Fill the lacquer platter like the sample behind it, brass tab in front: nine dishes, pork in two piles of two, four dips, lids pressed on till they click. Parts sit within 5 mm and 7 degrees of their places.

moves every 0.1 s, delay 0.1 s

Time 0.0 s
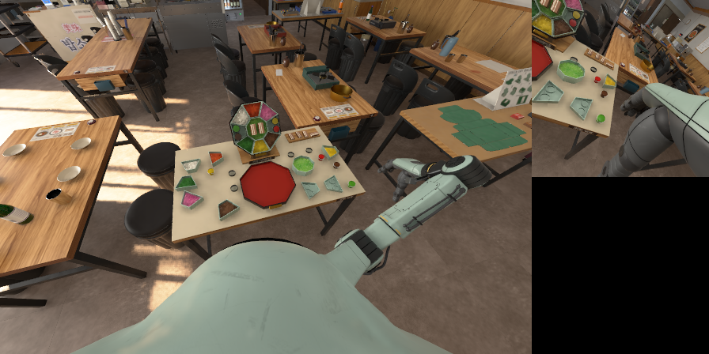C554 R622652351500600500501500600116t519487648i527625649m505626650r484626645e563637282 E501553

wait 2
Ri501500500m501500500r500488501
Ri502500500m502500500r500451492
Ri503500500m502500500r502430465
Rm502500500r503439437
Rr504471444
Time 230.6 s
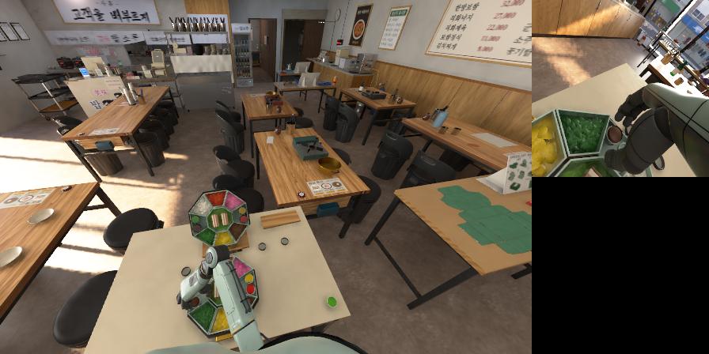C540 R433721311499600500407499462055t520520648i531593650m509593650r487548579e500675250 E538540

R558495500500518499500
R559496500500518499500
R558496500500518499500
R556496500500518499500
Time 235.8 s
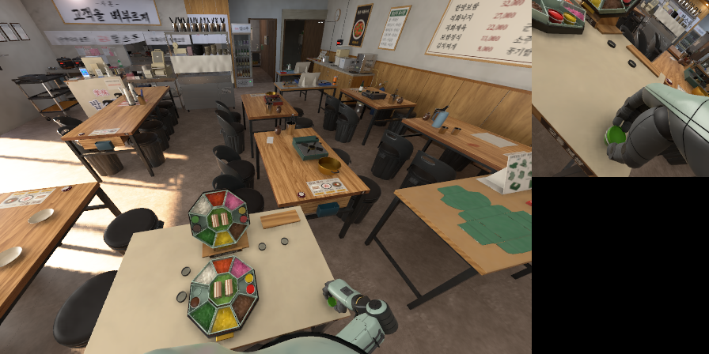C540 R572736312501600499458501591031t520531649i531581650m508580650r487549572e515675244 E538540

R500491500r500501497
R500484500r500501497
R500479500
R500474500r500501498
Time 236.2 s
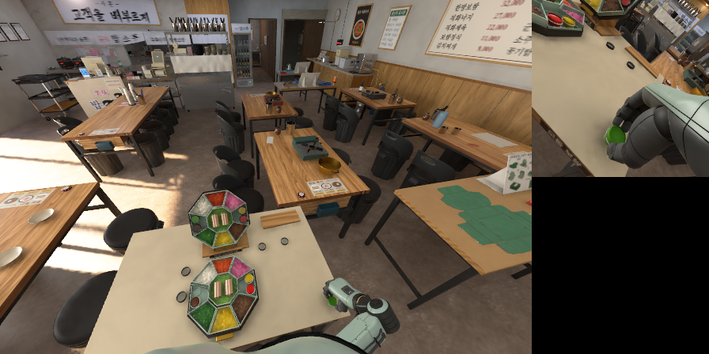C540 R572731312501600499458501591031t520531649i531581650m508580650r486550569e515675244 E538540

R498471500
R489477501500498501500
R477485502500495501500
R464492502500492500500
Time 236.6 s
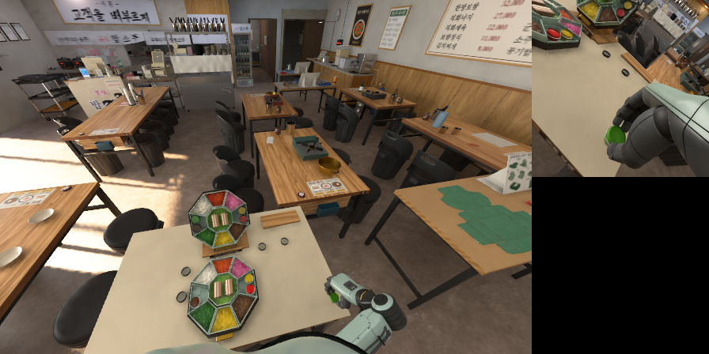C540 R568720312501600500456500590031t520531649i531581650m508580650r486551567e512675243 E538540

R455496503500490500500
R448498503500488501500
R445499503500486501500
R444500504500484501500
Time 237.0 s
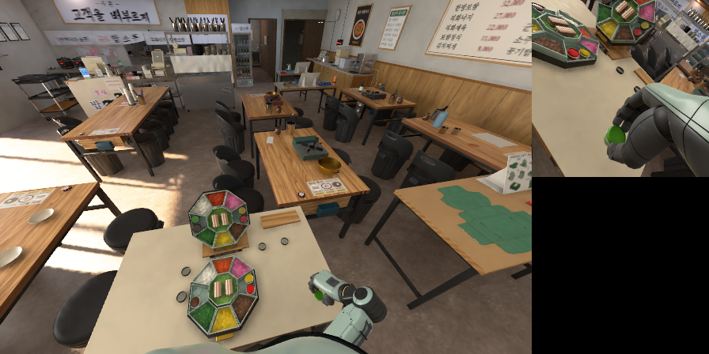C540 R545718314501600499440501580031t520531649i531581650m508580650r486551567e504675237 E538540

R444501504500483501500
R443501504500483501500
R443500504500484501500
R444499504501485502500
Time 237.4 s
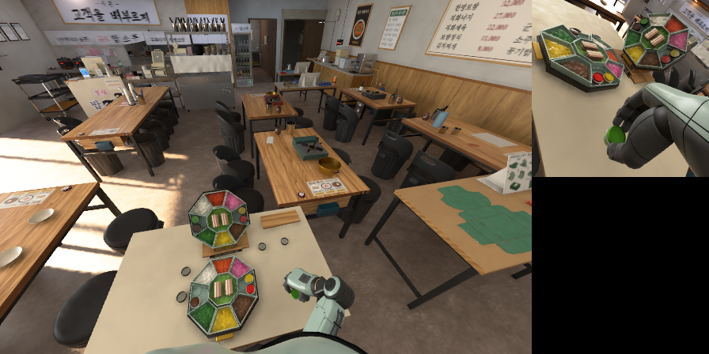C540 R523718315502600499423502564031t520531649i531581650m508580650r486551567e500675230 E538540

R445500504501487502500
R446500504501489502500
R446500504500490502500
R446500504500490502500
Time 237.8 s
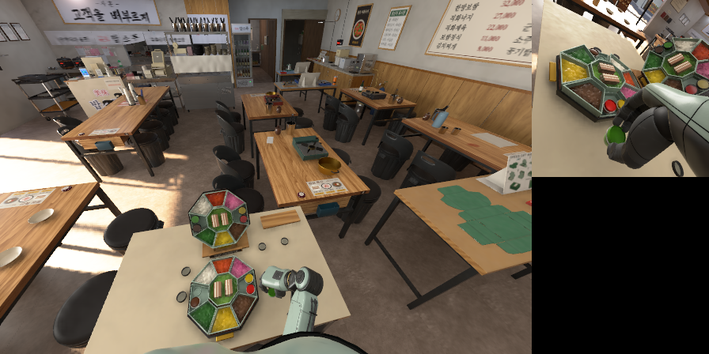C540 R499718317502600499413502549031t520531649i531581650m508580650r486551567e502675226 E538540

R446500505501491502500
R445500505501492502500
R445500504500492502500
R445500504500492502500
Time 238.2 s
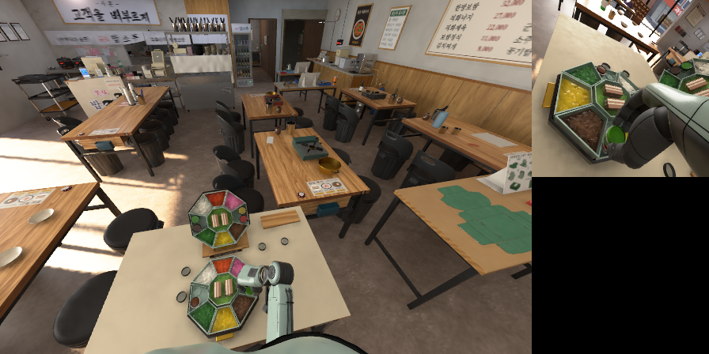C540 R475718318502600499407502536031t520531649i531581650m508580650r486551567e506675229 E538540

R444500505501492502500
R443500505501492502500
R443500505500493502500
R442500505500493502500
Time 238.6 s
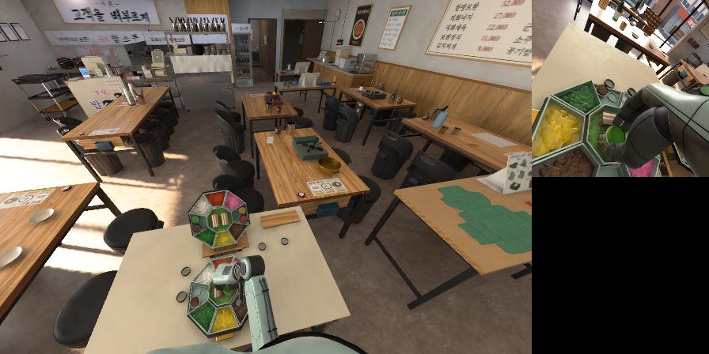C540 R450718320502600499403502524031t520531649i531581650m508580650r486551567e505675239 E538540

R442500505500493502500
R447499505500493502500
R454499504500494501500
R466500503500496501500
